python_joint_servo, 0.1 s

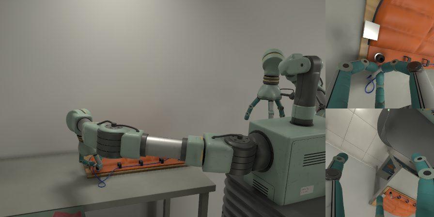R joints 112 28 -62 124 -103 137 146, 296 -106 257, 0 0 -100, 0 100 0, 142, tips 0 -82 147, 71 41 147, -71 41 147. L joints 98 67 -101 62 -90 89 -84, 552 518 50, 27 -33 -91, 59 -69 42, 11, tips 0 13 132, 12 -6 132, -12 -7 132. Torso joints 209. Base. Camera -678 777 607, 89 -39 -24, -40 -92 3
right.servo_j([1.956, 0.481, -1.088, 2.161, -1.797, 2.394, 2.541])
right.gripper.move(0.142)
right.move_thumb(0.000, -0.082, 0.147)
right.move_index(0.071, 0.041, 0.147)
right.move_middle(-0.071, 0.041, 0.147)
left.servo_j([1.715, 1.165, -1.767, 1.088, -1.578, 1.546, -1.462])
left.gripper.move(0.011)
left.move_thumb(0.000, 0.013, 0.132)
left.move_index(0.012, -0.006, 0.132)
left.move_middle(-0.012, -0.007, 0.132)
torso.move(0.209)
base.move(0.000, 0.000, 0.000)

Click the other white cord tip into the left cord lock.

right.servo_j([1.956, 0.479, -1.088, 2.161, -1.796, 2.394, 2.543])
left.servo_j([1.703, 1.126, -1.759, 1.056, -1.576, 1.522, -1.421])
left.gripper.move(0.000)
left.move_thumb(0.000, 0.012, 0.131)
left.move_index(0.008, -0.006, 0.130)
left.move_middle(-0.008, -0.006, 0.130)
